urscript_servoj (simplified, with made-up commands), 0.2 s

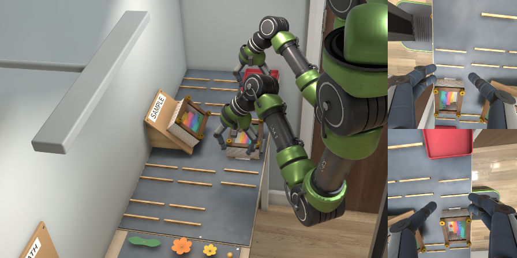R joints 48 -3 122 29 -89 139, 379 -471 141, 0 0 -100, -100 -1 0, 60, tips 0 -39 146, 12 38 147, -12 38 147. L joints -58 9 108 -33 -92 -130, 374 -132 143, 0 0 -100, 100 1 0, 60, tips 0 39 146, 12 -38 146, -12 -38 147. Torso joints 673. Base. Camera 158 946 1128, 24 -74 -63, -97 -24 -8
right: servoj([0.8350, -0.0527, 2.1235, 0.5045, -1.5614, 2.4212])
right: rq_move(134)
right: set_thumb([0.000, -0.039, 0.146])
right: set_index([0.012, 0.038, 0.147])
right: set_middle([-0.012, 0.038, 0.147])
left: servoj([-1.0104, 0.1487, 1.8888, -0.5832, -1.6112, -2.2761])
left: rq_move(133)
left: set_thumb([0.000, 0.039, 0.146])
left: set_index([0.012, -0.038, 0.146])
left: set_middle([-0.012, -0.038, 0.147])
set_torso([0.673])
set_base([0.000, 0.000, 0.0000])

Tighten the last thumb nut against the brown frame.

halt
